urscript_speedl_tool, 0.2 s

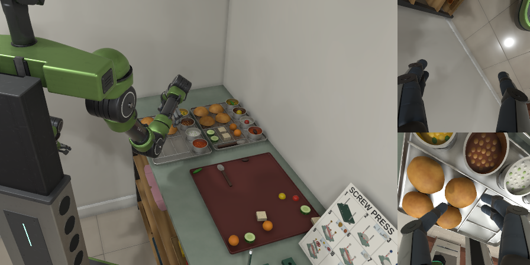R -113 1077 1549, 0 100 0, 80 0 -59, 62, tips 0 -39 145, 12 40 147, -12 40 147. L -659 1268 1460, 3 93 37, -35 36 -87, 126, tips 0 75 145, 12 -74 147, -12 -74 147. Base. Camera 2002, 2 59 80, 100 -3 0

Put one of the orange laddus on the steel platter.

speedl(in_tool([-0.057, 0.172, -0.047, 0.00, 0.00, 0.36]), a=5) # right
rq_move(147) # right
set_thumb([0.000, 0.006, 0.000]) # right
set_index([0.000, -0.005, 0.000]) # right
set_middle([0.000, -0.006, 0.000]) # right
speedl(in_tool([0.000, 0.000, 0.000, 0.00, 0.00, 0.00]), a=5) # left
rq_move(0) # left
set_thumb([0.000, 0.000, 0.000]) # left
set_index([0.000, 0.000, 0.000]) # left
set_middle([0.000, 0.000, 0.000]) # left
set_base([0.000, 0.000, 0.00])
